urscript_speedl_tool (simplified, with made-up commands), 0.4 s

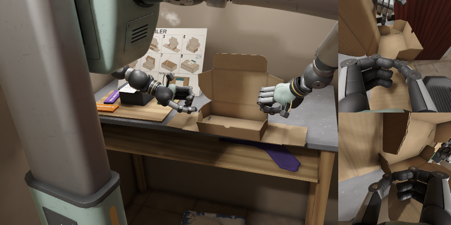R 289 522 996, -42 71 56, -83 -56 8, 0, tips 0 2 144, 23 11 109, 0 11 108, -23 11 108. L 37 526 1063, 83 40 -38, -49 21 -85, 0, tips 0 0 145, 23 -11 108, 0 -12 108, -23 -11 108. Base. Camera 594, -4 45 89, 100 9 0

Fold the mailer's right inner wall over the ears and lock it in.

right: speedl(in_tool([0.000, 0.000, 0.000, 0.00, 0.00, 0.00]), a=5)
right: rq_move(203)
right: set_thumb([0.000, -0.003, 0.000])
right: set_index([0.000, 0.000, 0.000])
right: set_middle([0.000, 0.000, 0.000])
right: set_ring([0.000, 0.000, 0.000])
left: speedl(in_tool([-0.023, -0.004, 0.005, 0.04, 0.31, -0.51]), a=5)
left: rq_move(255)
left: set_thumb([0.000, 0.000, 0.000])
left: set_index([0.000, 0.000, 0.000])
left: set_middle([0.000, 0.000, 0.000])
left: set_ring([0.000, 0.000, 0.000])
set_base([0.000, 0.000, 0.000])
